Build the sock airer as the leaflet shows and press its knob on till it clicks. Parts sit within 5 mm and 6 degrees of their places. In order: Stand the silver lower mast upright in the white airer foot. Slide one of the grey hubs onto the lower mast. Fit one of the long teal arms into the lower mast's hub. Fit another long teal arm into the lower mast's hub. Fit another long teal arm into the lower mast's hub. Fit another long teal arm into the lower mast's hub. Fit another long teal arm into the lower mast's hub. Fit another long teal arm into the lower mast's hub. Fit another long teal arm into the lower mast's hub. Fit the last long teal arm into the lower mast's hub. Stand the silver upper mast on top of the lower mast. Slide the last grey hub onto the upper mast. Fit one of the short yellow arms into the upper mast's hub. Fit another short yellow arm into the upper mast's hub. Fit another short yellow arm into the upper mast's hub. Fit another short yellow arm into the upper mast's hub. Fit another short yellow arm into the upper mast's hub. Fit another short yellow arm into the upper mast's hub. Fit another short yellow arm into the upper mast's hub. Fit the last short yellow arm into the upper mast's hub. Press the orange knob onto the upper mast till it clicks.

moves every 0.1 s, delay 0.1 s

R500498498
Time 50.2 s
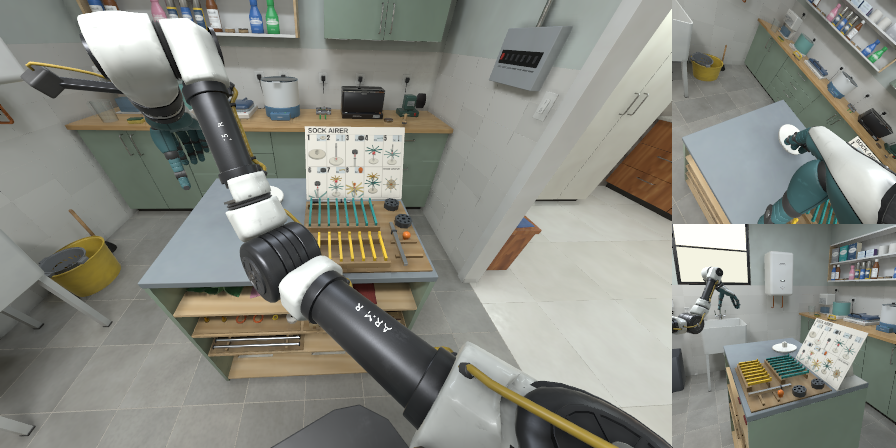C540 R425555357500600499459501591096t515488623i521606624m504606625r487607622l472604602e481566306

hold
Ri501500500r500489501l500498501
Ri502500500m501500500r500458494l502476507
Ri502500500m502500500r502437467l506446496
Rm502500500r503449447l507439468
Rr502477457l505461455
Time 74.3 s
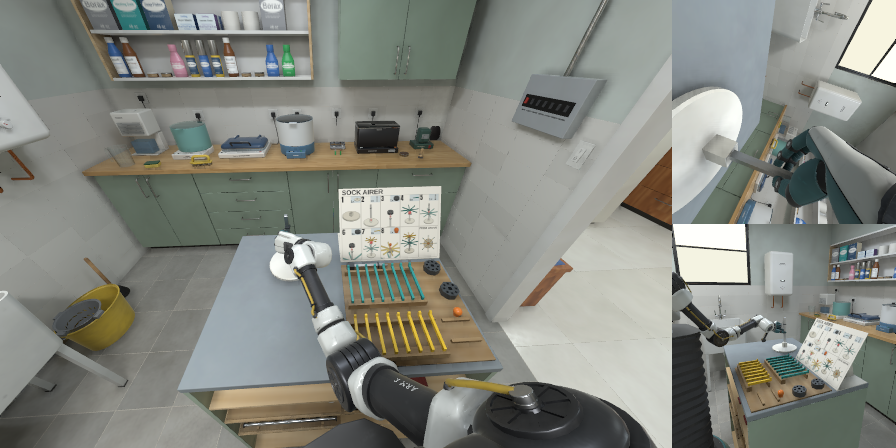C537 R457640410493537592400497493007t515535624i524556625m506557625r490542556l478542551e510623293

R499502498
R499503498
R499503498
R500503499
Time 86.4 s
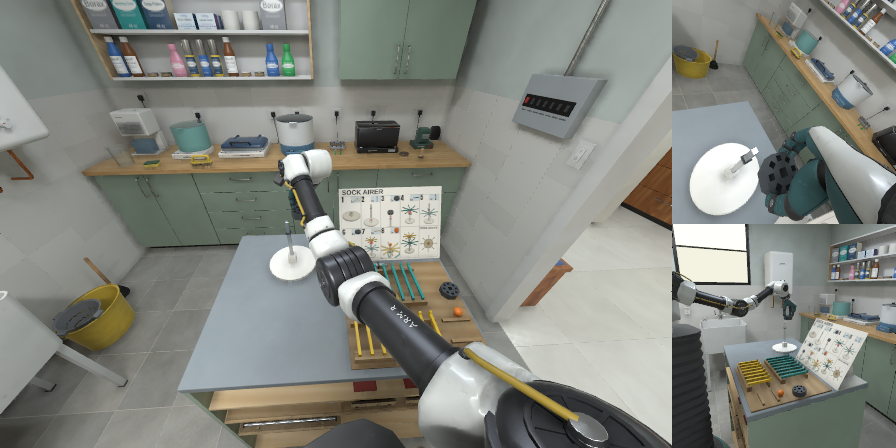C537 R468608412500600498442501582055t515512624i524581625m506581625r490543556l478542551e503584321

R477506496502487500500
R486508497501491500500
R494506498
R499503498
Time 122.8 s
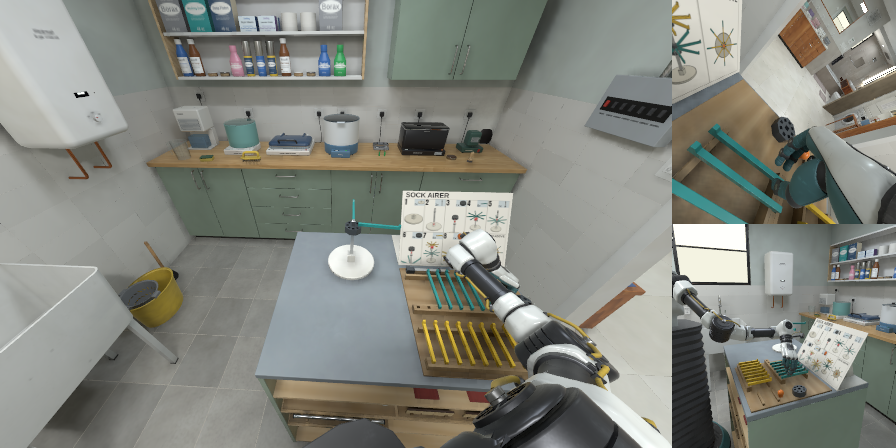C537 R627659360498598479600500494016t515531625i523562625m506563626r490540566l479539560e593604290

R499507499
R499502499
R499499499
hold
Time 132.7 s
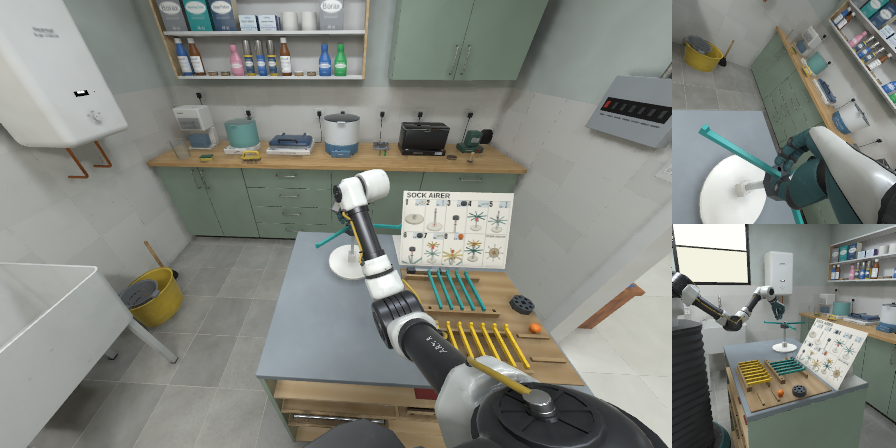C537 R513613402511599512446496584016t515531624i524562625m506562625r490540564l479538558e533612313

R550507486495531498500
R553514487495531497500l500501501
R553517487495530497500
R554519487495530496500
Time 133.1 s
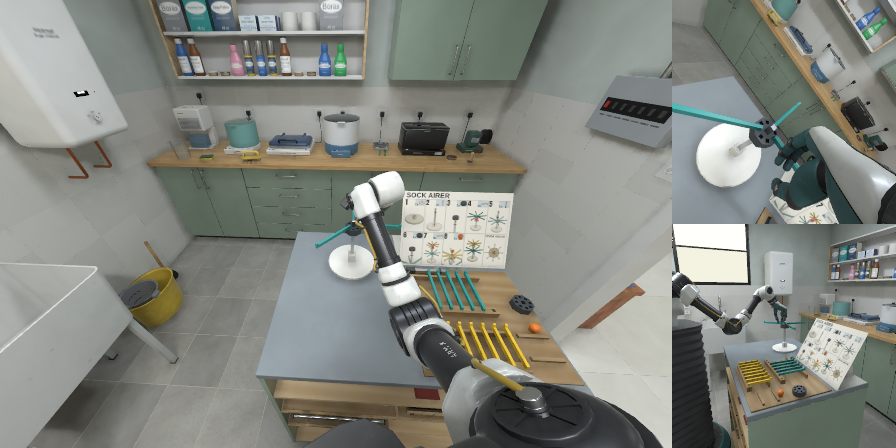C537 R536617395516599497493504600016t515531624i524562625m506562625r490540566l478539559e547615310

R553520487495529496500
R552520486495528495500
R553521485495528495500
R552521484495528495500
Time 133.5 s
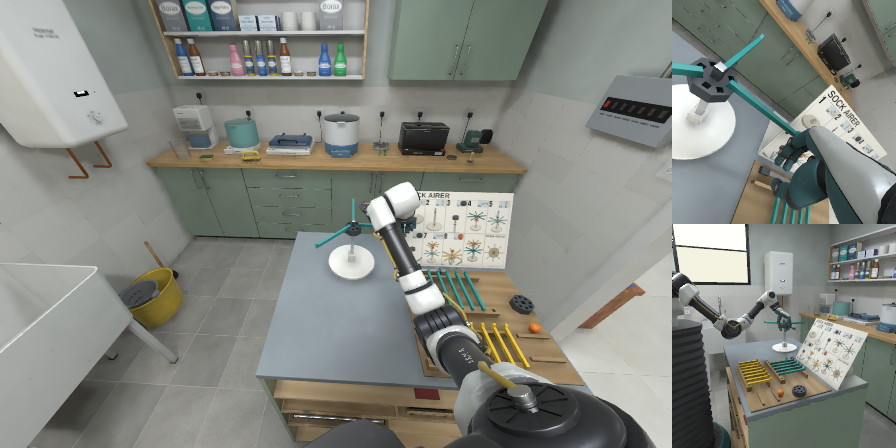C537 R556625390517597484531510595016t515531624i524562625m506562625r490540566l478539559e556616307

R552521483495528494500
R551520482496527494500
R552520481496527494500
R551520480497527494500
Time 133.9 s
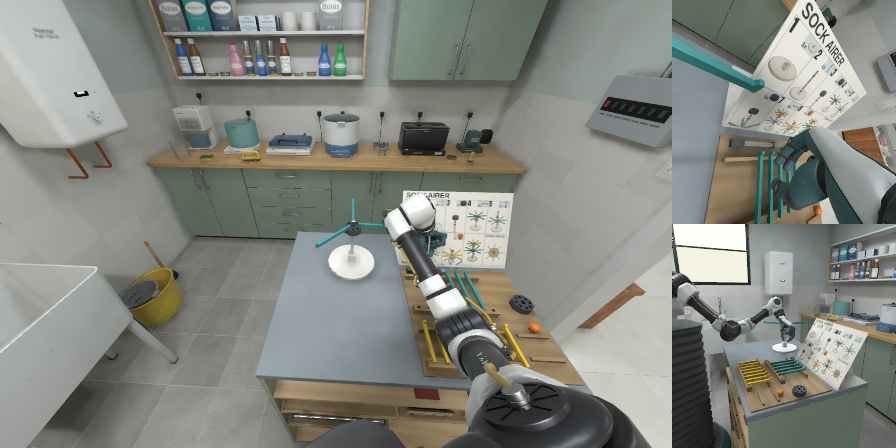C537 R582636381514594470571512570016t515531624i524562625m506562625r490540566l478539559e569614303

R551520478497528494500
R551521476497528494500
R549520475497528494500
R544520474498527494500
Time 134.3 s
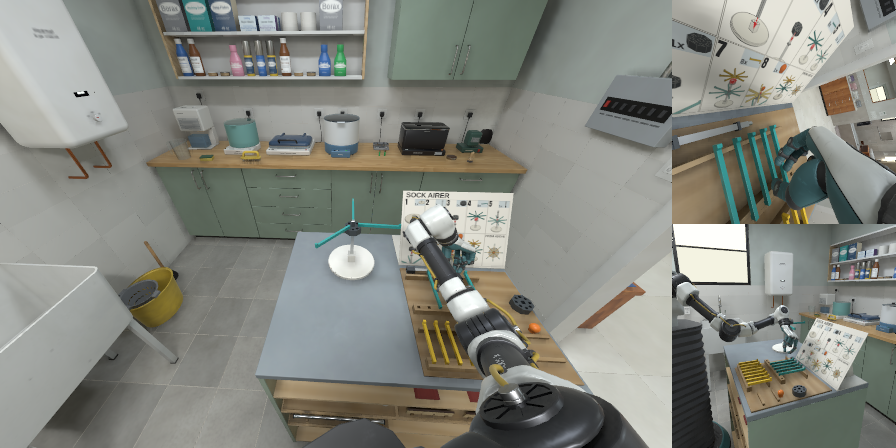C537 R601645373507592462592509539016t515531624i524562625m506562625r490540566l478539559e575611302

R537519476499524494500
R529519478500522495500
R520517483501518496500
R509517489501510498500
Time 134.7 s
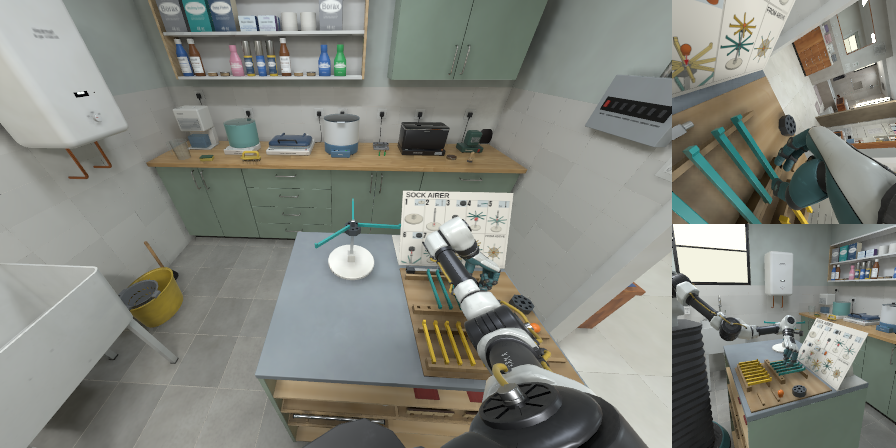C537 R617654363499591459600502503016t515531624i524562625m506562625r490540566l478539559e578609302

R501517496500503499500
R498513499
R498506499
hold
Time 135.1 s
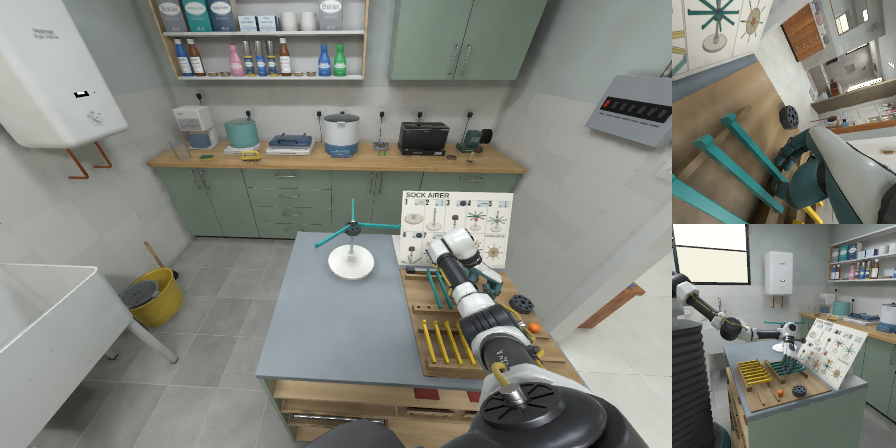C537 R619662361497591459600500493016t515531624i524562625m506562625r490540566l478539559e575610303

R500499498
hold
hold
hold
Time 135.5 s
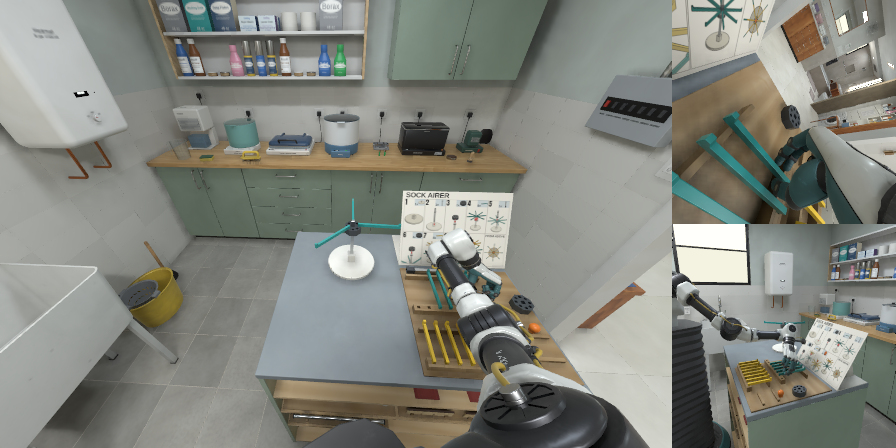C537 R619662361497591459600500494016t515531624i524562625m506562625r490540566l478539559e575610303

R499499499t500504500i499495500m500496500
R499500500501501500500
R499500500i500495500m500495500
Rt500503500i500495500m500495500
Rt500503500i500495500m500495500
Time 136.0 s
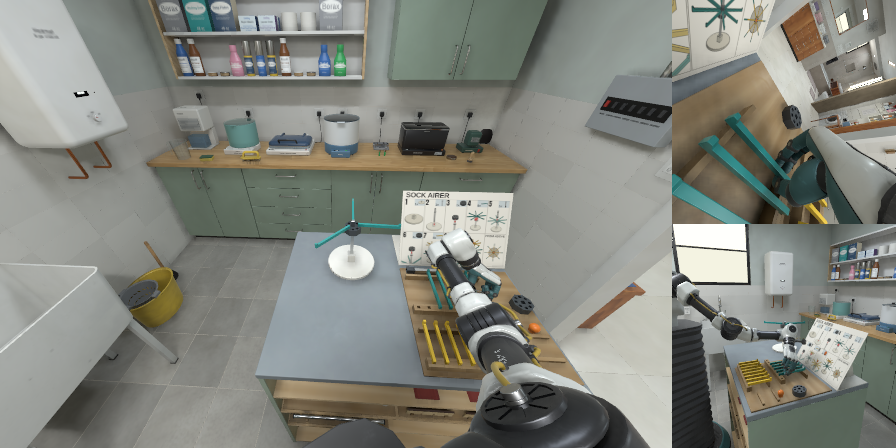C537 R620663361497591460600500493007t515535624i524556626m506557625r490540566l478539559e574609304

Rt500501500m500495500
Rt500502499i500498499m500499499
Rt501507498i499497499m500498499r500500498l501500499
R499494498t501510497m500498498r500500497l501500497
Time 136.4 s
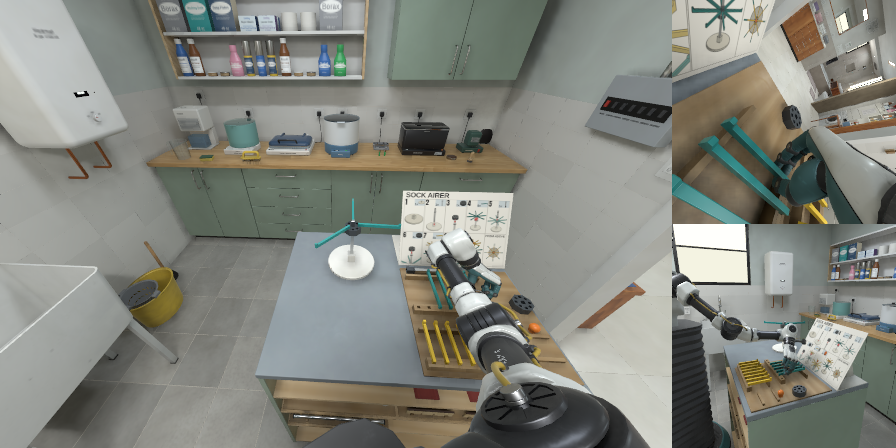C537 R620663361497591460600500493006t515534624i524554626m506555625r490540566l478539559e574609304

R499488498i499497499
R499482499i499495498m499496498r500500497l501500497
R499478499500499500500r500500497
R498477500499496500500l500500498
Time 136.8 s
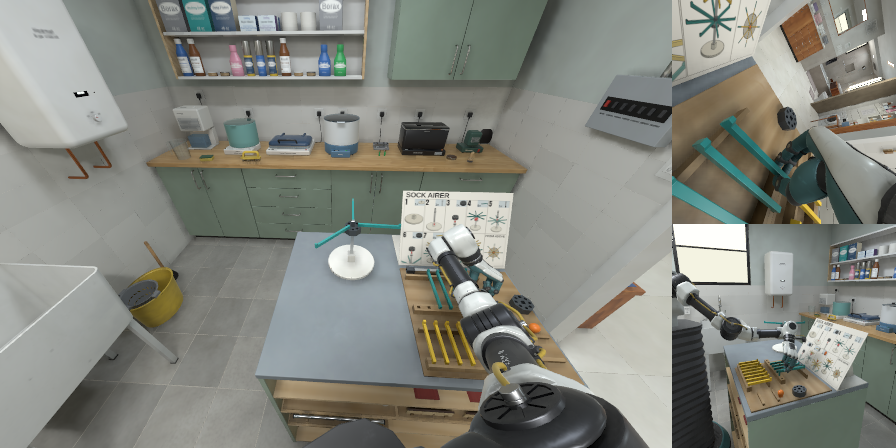C537 R619657361497592460600500493004t515536624i524554626m506555625r490540562l479539555e577609302

R495477502499492501500r500500497l500500498
R488479507498486502500
R481479512498478503500
R472480516498472504500r500501498l500501499
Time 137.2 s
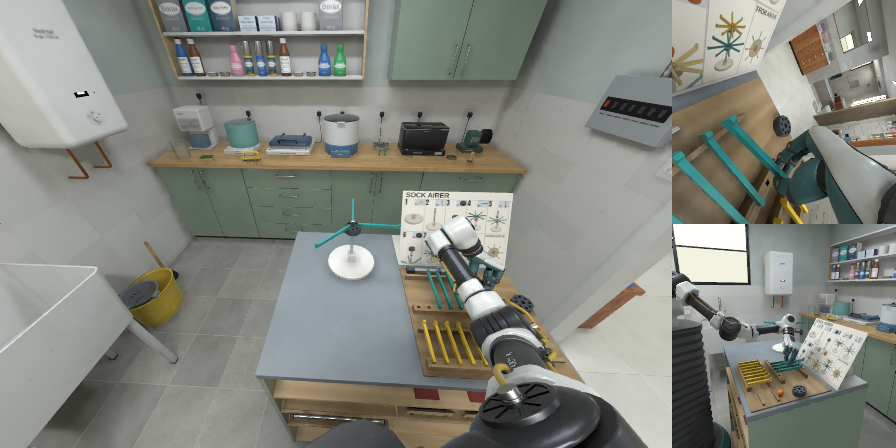C537 R615648365504591458599503515004t515536624i524554626m506555625r490540559l479539553e580608300

R467479518498469504500
R463479518499468504500
R460479518499467505500r499501499l500501499
R458481516499467505500
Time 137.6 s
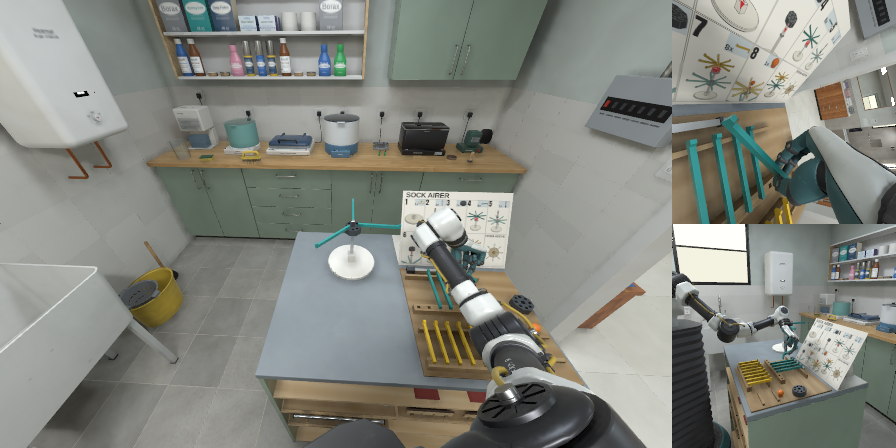C537 R603641372516590460585508553004t515536624i524554626m506555625r490541558l479540552e579610299

R457480516500467504500
R457480514500468504500r500501499
R457480513500468504500
R457481512500468504500
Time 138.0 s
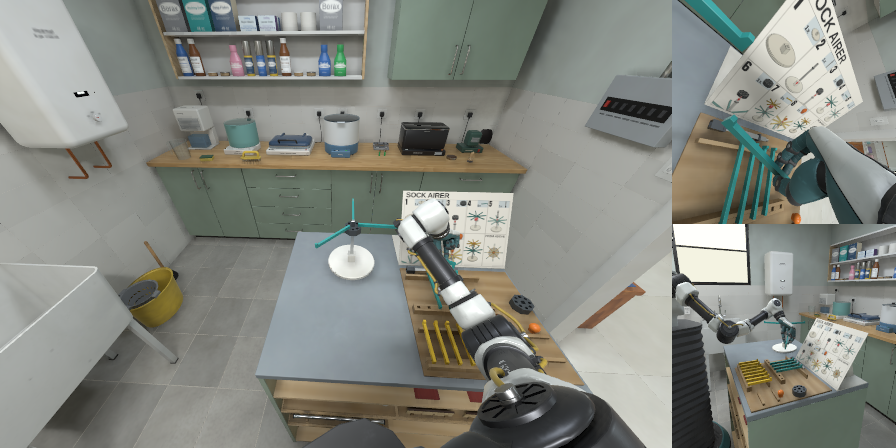C537 R585633379528591470549513586004t515536624i524554626m506555625r490542557l478541552e576613299

R456481511501467504500
R456481511501467504500
R456481509501468503500
R455481508502467503500
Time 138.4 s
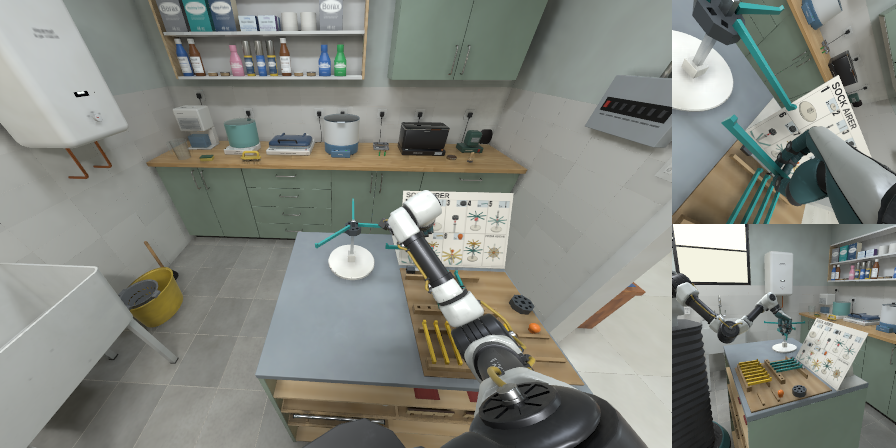C537 R567626386535593487502513599004t515536624i524554626m506555625r490542557l478541552e572614300

R456482508502467503500
R456483507502467503500
R457483506502468503500
R457484505503467503500
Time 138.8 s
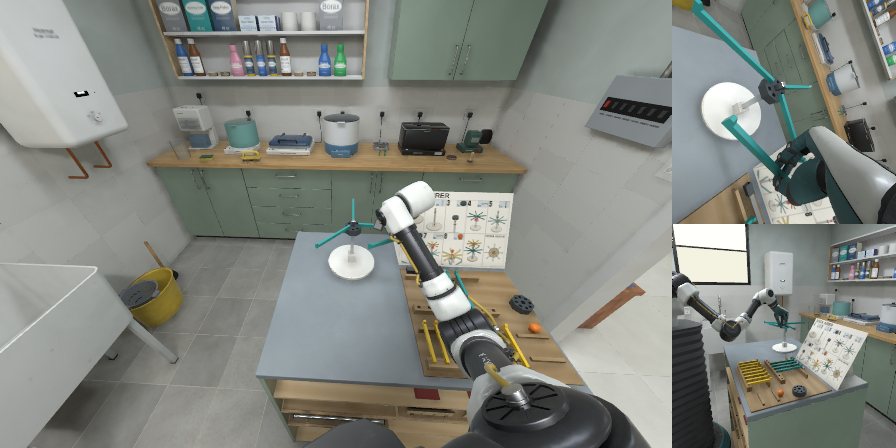C537 R546618390532594509450509586004t515536624i524554626m506555625r490542557l478541552e565614305

R457484505504467503500
R459486505504467503500
R461489505504468503500
R466492506504470503500
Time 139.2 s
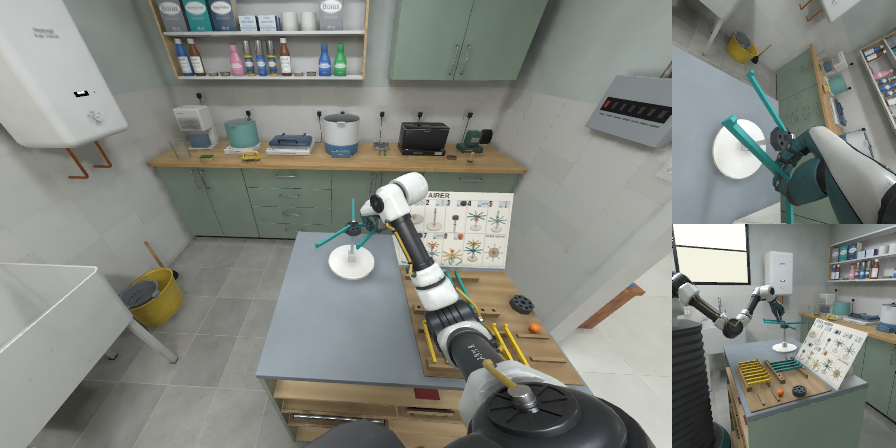C537 R528613394520594527415503553004t515536624i524554626m506555625r490542557l478541552e559612309

R471495506503472503500
R478497504503476502500
R484500502503480502500
R488502501502484501500
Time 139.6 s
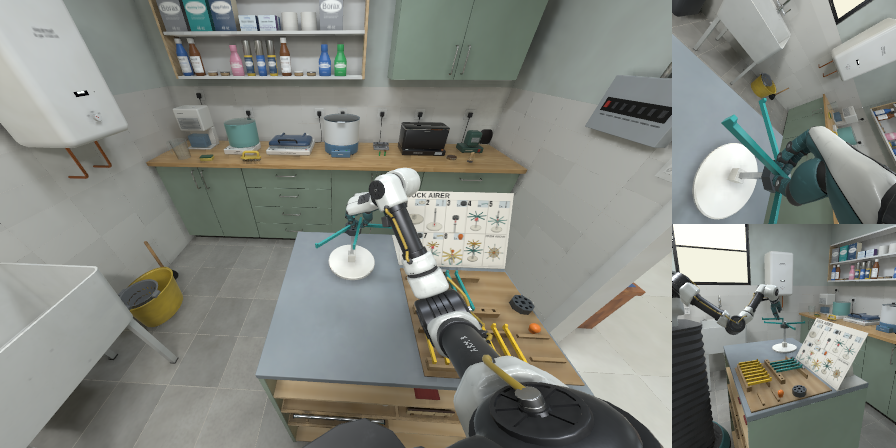C537 R518612397506593537402499519004t515536624i524554626m506555625r490542557l478541552e555609313

R493503501502489501500
R496504499501494501500
R499504498
R500502498
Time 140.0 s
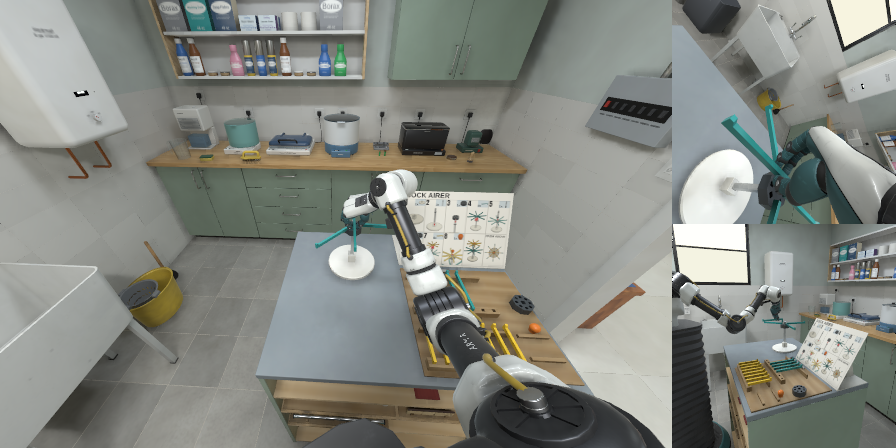C537 R516614397501592538400498508004t515536624i524554626m506555625r490542557l478541552e555609314

hold
R499498499
hold
hold
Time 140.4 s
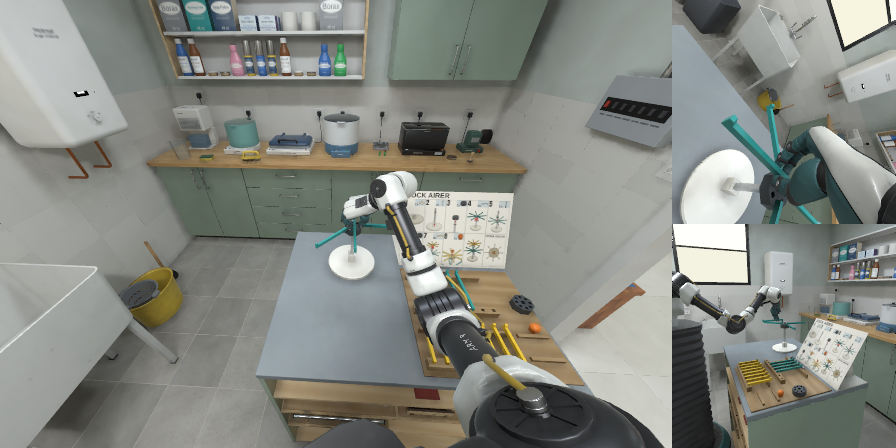C537 R516615398501592538400497508004t515536624i524554626m506555625r490542557l478541552e555609313

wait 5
R499500498500501501500
R498501498
R498502498499501501500
R499502498
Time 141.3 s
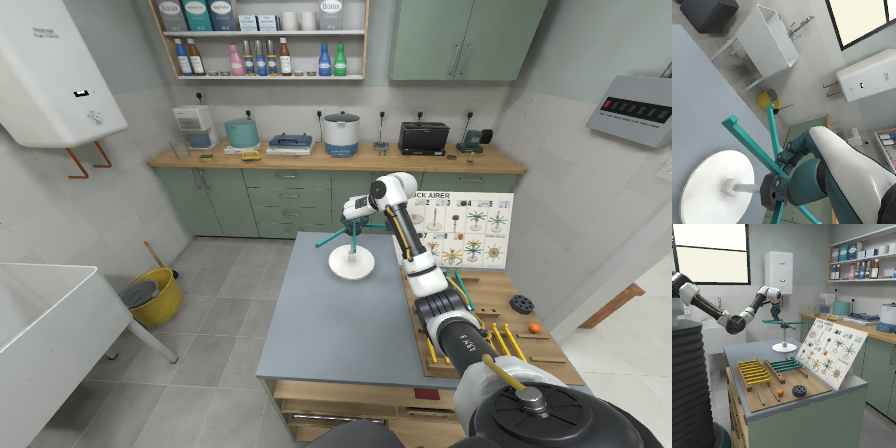C537 R516615397500592538400497509004t515536624i524554626m506555625r490542557l478541552e555609313

R499503499
R499503499
R499504498
R500504498
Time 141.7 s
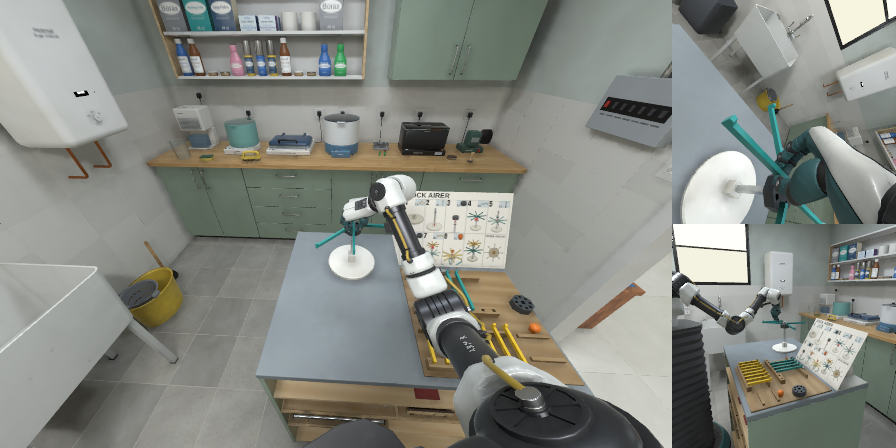C537 R515617398500593537401496509004t515536624i524554626m506555625r490542557l478541552e555610312

R500504499
R500503499
R499503499
R499504499
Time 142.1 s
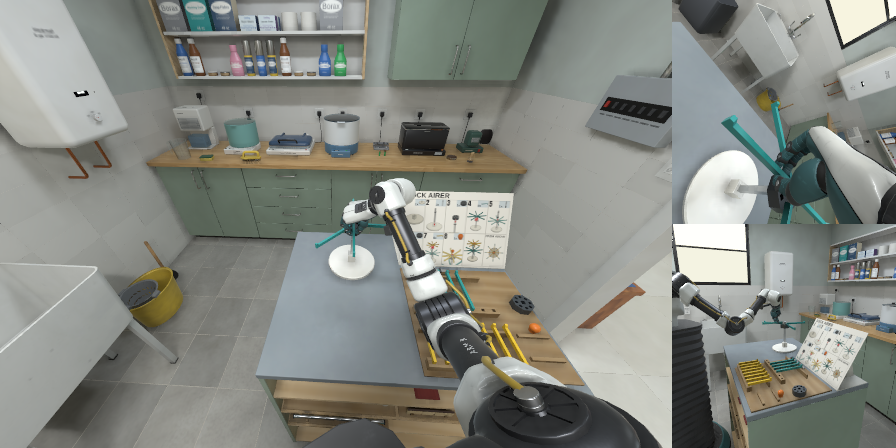C537 R515620398500593537401496509004t515536624i524554626m506555625r490542557l478541552e555611311

R499504498
R500503498
R500501499
hold
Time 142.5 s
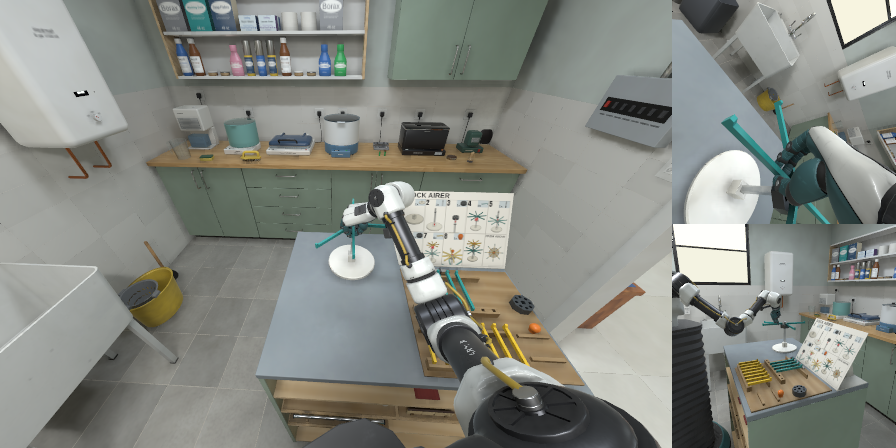C537 R515622398500593537401496509004t515536624i524554626m506555625r490542557l478541552e555612311

Rt500507498
hold
R499498498t500506499i499496499m500497499
R499499498t500502500i500499500m500499500
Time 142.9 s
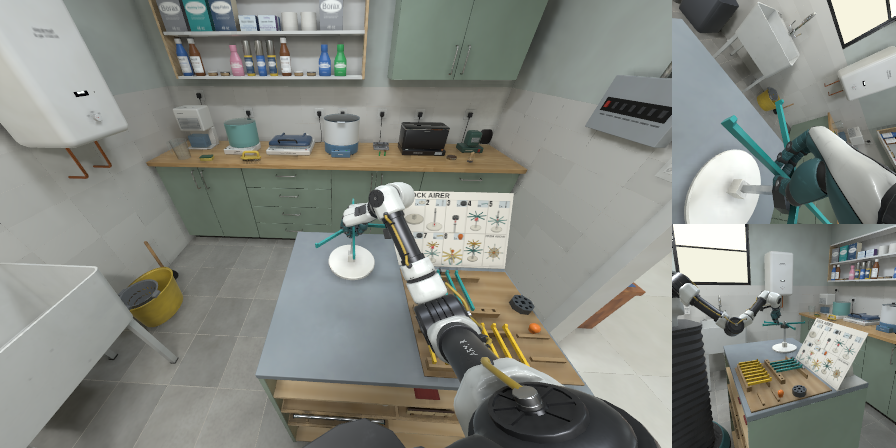C537 R515622398500593537401496509004t515536624i524554626m506555625r490542557l478541552e555612311

R499500498t500499500i500501500m500501500
Rt500497500i500503500m500503500
Rt500496500i500505500m500505500
Ri500504500m500504500
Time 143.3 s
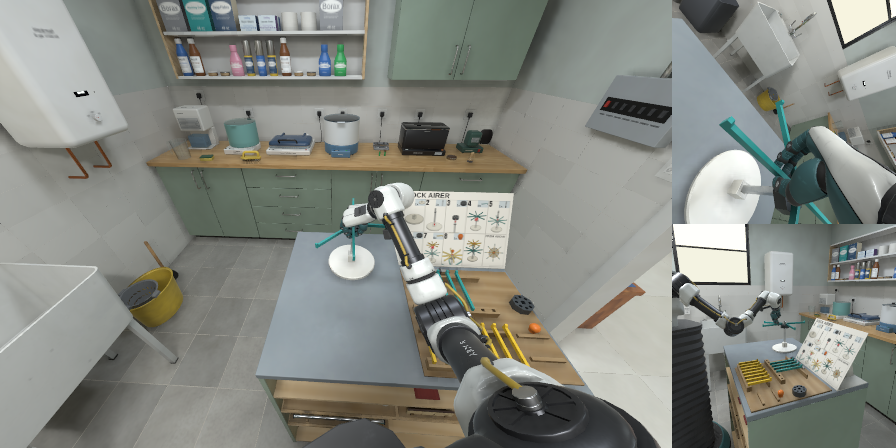C537 R515623398500593537401496509007t514534624i524556626m506557625r490542557l478541552e555612311

R500498499t501499500i500506500m500504500r500499502l500499502
R500492499i500504500r500497504l501497503
R501485498r500499506l500499505
R506478497500500501500
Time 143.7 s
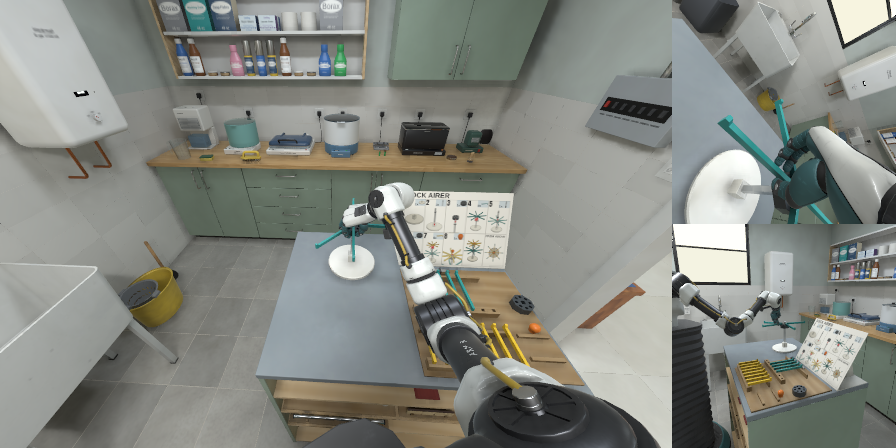C537 R515622398500593537401496509016t515531624i524562626m506562625r490541559l478540553e555612311

R514476496499499502500r500499503l500500502
R529484493496498501500r500500502l501500502
R542497489493498500500r500500502
R547511486492498500500r500500502
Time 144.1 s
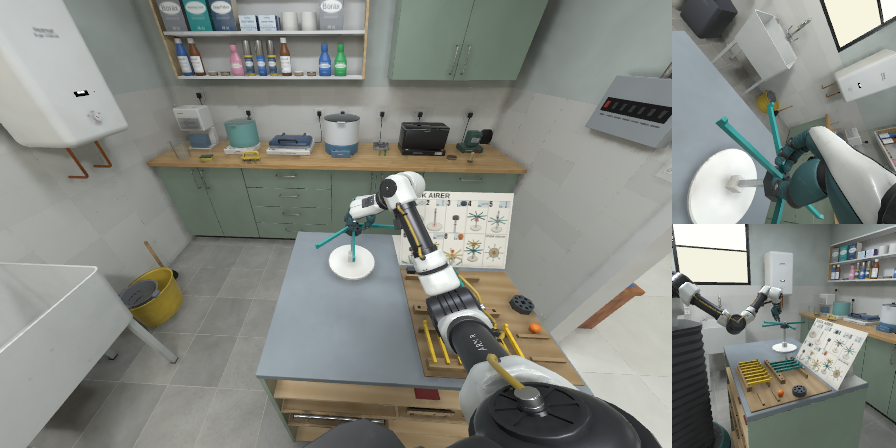C537 R522614396498594535400495508016t515531624i524563626m506562625r490540564l478539557e563607312

R545520484491498500500r500500502l500500502
R542526483491499499500
R540527482492499499500
R539527480492499499500
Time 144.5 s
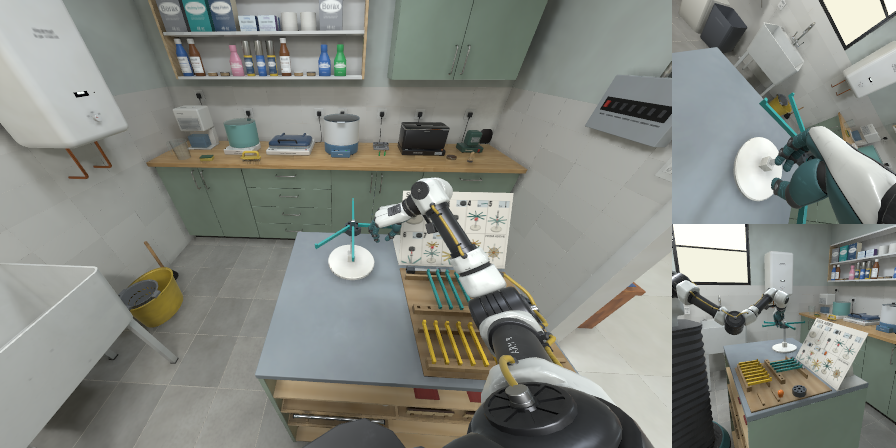C537 R541623390498597523400496506016t515531624i524563626m506562625r490540566l479539559e581601306

R540527479492499499500
R540527478492499499500
R540526478492499499500
R539526477493500499500
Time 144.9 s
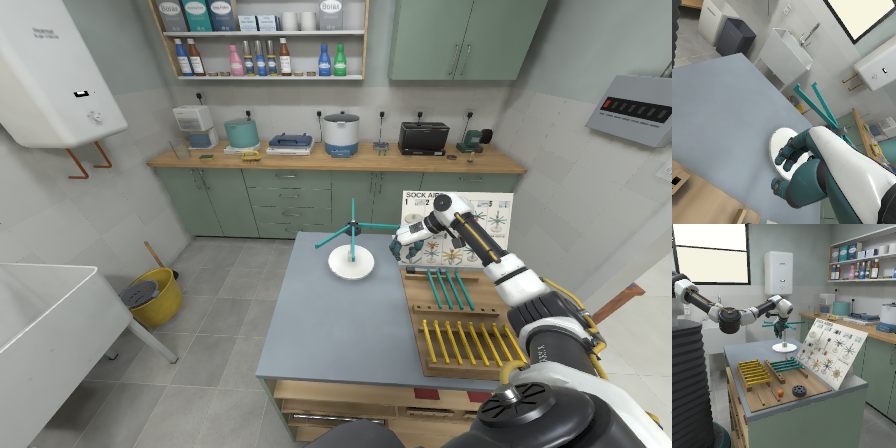C537 R559635381499599511400498505016t515531624i524563626m506562625r490540566l479539560e594594299

R538526475493500499500
R537525473493500499500
R534524473494500500500
R529524475495501500500
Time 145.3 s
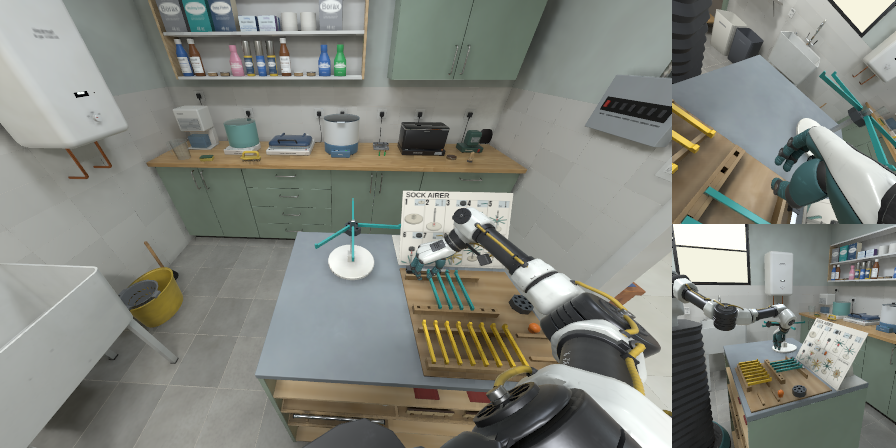C537 R575647370500600501400500505016t515531624i524563626m506562625r490540566l479539560e601588293

R522522479496501500500
R513520487
R504519494
R499514498
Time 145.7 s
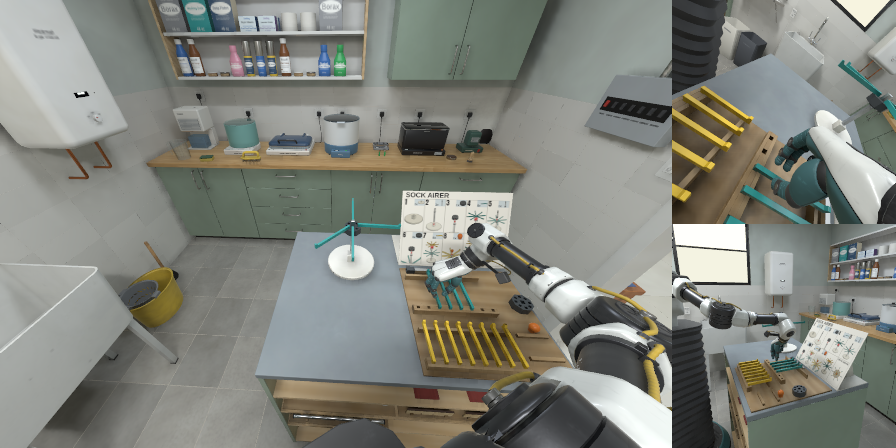C537 R585658362499600495400499506016t515531624i524563626m506562625r490540566l479539560e604587290

R498508499
hold
hold
R499498499
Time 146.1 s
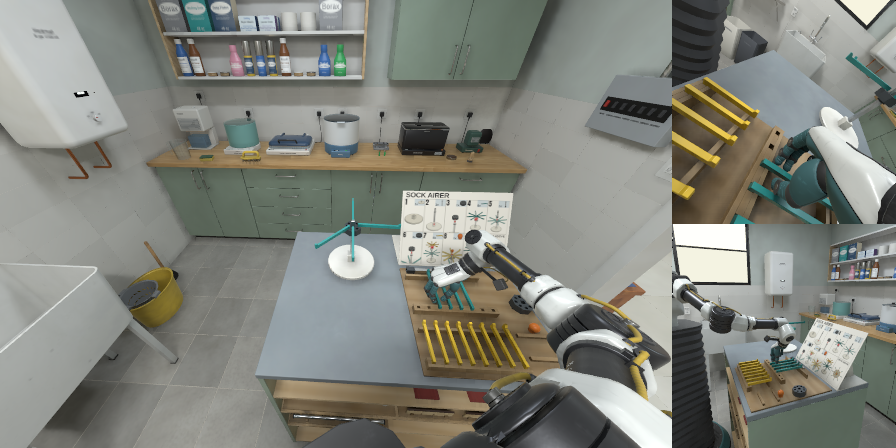C537 R585662361499600495400499506016t515531624i524563626m506562625r490540566l479539560e602591290

hold
hold
R498499500500501499500t500505500i500494500m500495500
hold
R498499499500501499500t500505500i500493500m500495500
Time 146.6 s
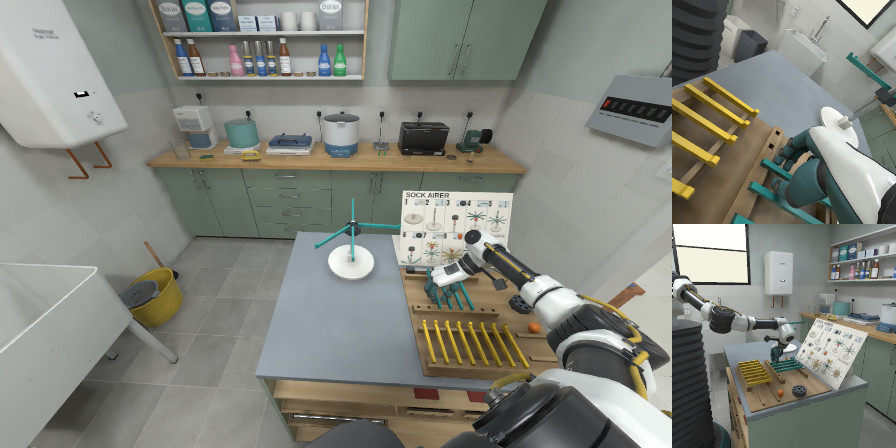C537 R585663362500600495400500506014t515532625i524562626m506561625r490540566l479539560e602592290

Rt500505500i500493500m500495500
Rt499500500i500493499m500495500
Rt500503499i499497498m500499499
R500499499t501508497i498496498m500498498r500500498l500500498
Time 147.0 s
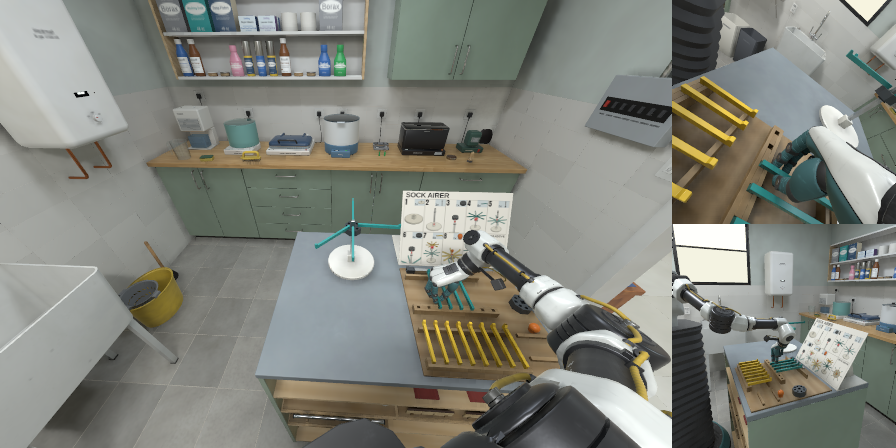C537 R585663362500600495400501507005t515535625i525555627m506556626r490540566l479539560e602592290

R500498499t501511496r500500497l501500497
R499494499t501510497i499494498m500497499
R498489499r500500497l501501497
R499483499r500500497
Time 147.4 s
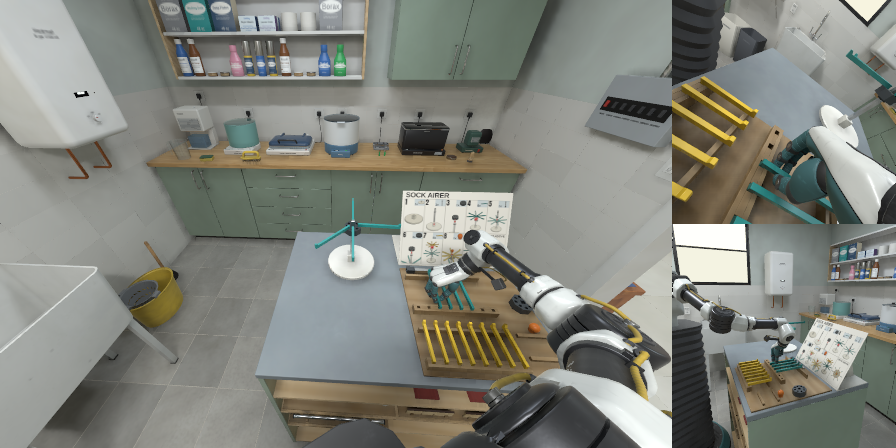C537 R585662362500600495400501507004t515537624i524556626m506556625r490540564l479539557e602591290

R499478499l500500498
R498475502499501500500r500500497l500500498
R495473507499503500500
R489471516500506500500m500496498r500501497l500501498
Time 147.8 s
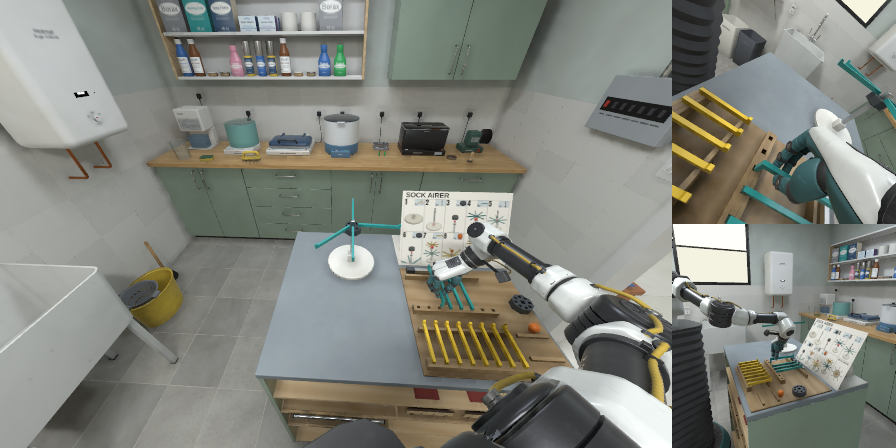C537 R585654362501600495400501508004t515537624i524555626m506556626r490540561l479540554e605584290

R484468524501509500500
R480467529501511500500
R478465531501511500500r500501499l500501499
R477465530502511501500
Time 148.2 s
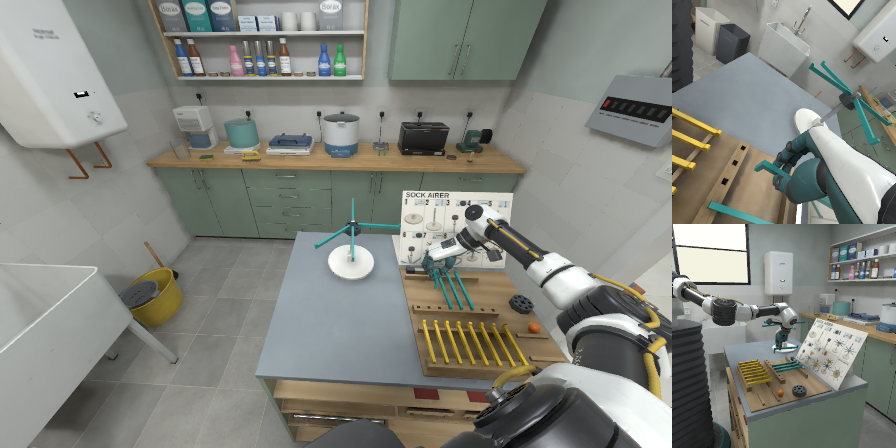C537 R579642372500600495402501520004t515537624i524555626m507556625r490541558l479541553e603584294

R476465529503512501500
R476465528503512501500r499501499
R475463528503512501500
R474464527503512501500
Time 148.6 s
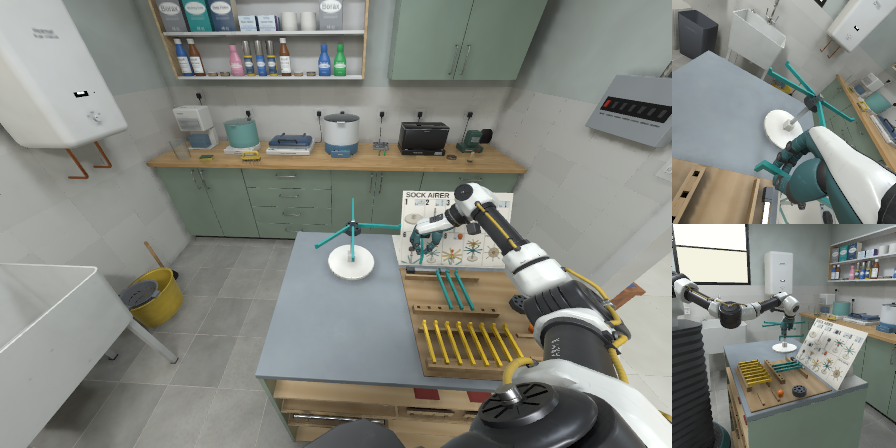C537 R569625387497600498408498538004t515537624i524555626m507556625r490542557l478542552e593589303

R471466527503512501500
R468471527503512501500
R464476527502512501500
R460483526501511501500
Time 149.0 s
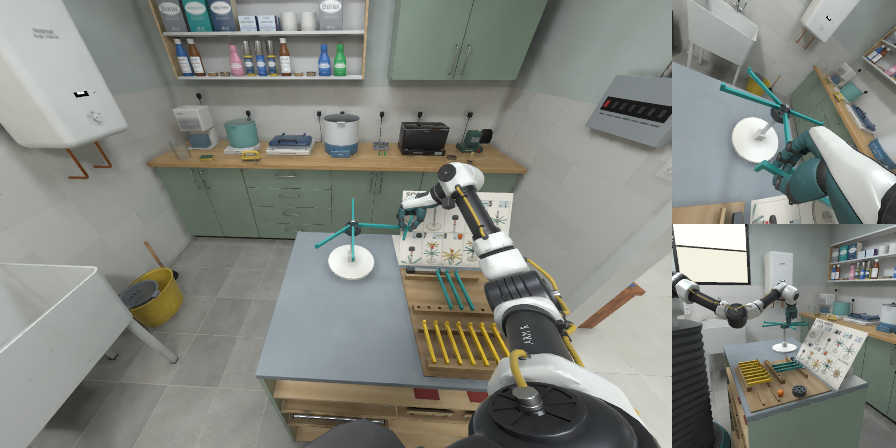C537 R558613398496600502415495552004t515537624i524555626m507556625r490542557l478542552e582592311

R458489526500510501500
R458494525500510500500
R459498524500510500500
R463503521500510499500
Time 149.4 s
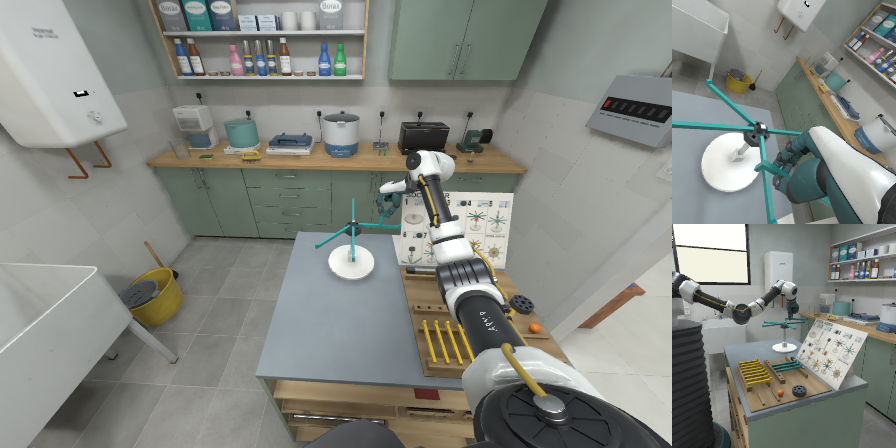C537 R541608410494600503424494565004t515537624i524555626m507556625r490542557l478542552e561593321

R469507518500509499500
R478509513500507498500
R486510509500506498500
R492509504t502509498
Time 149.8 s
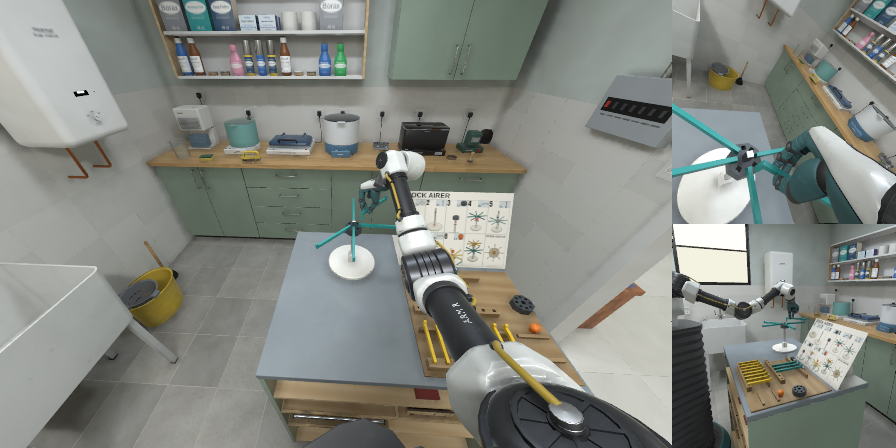C537 R528612419496600502434496575004t515537624i524555626m507556625r490542557l478542552e544591326

R498506500
hold
hold
hold
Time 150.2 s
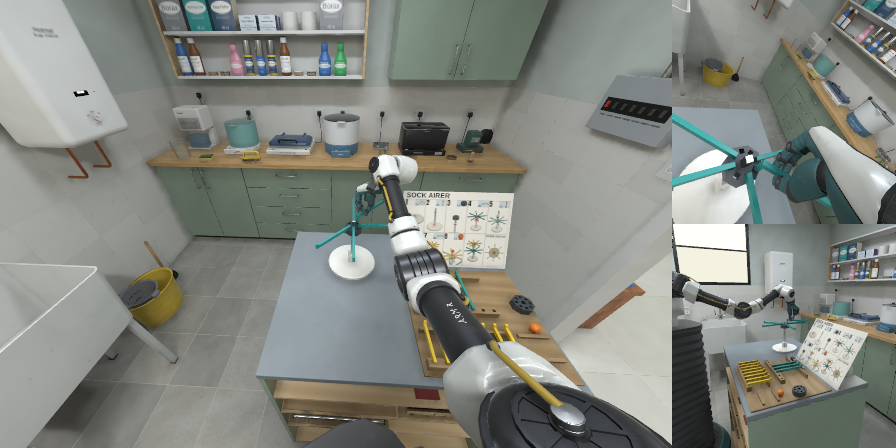C537 R527614420497600502436496576004t516537625i524555626m507556625r490542557l478542552e543592326

R499499498
hold
hold
hold
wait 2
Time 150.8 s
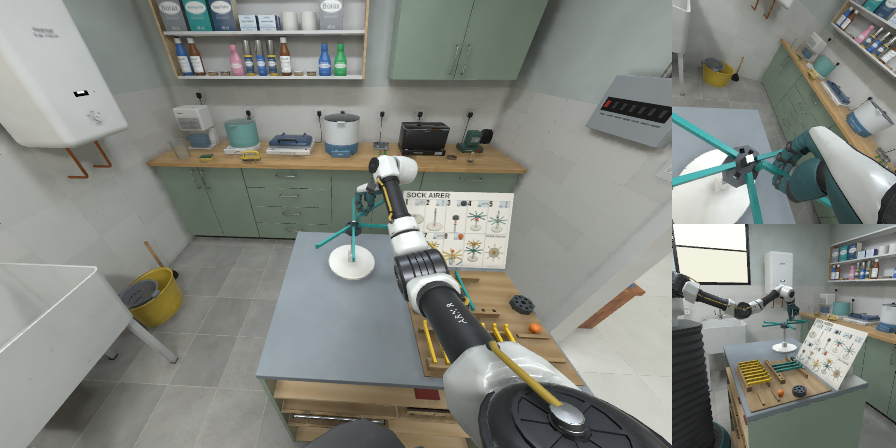C537 R527615420497600502436496576004t516537625i524555626m507556625r490542557l478542552e543592326

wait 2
R499498498500501499500
R499498499500502498500
R498500499500502498500
R499501499
R499502498
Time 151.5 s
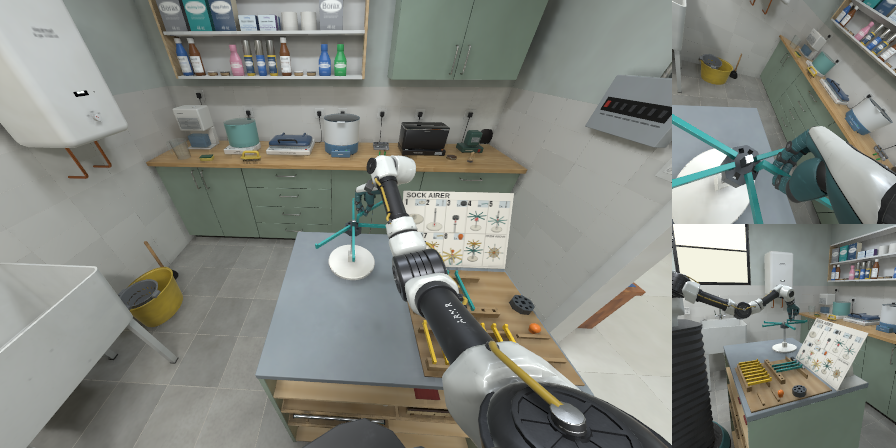C537 R526615420499600502437498578004t516537625i524555626m507556625r490542557l478542552e542592326

R500502498
R500503498
R499504498
R499504498
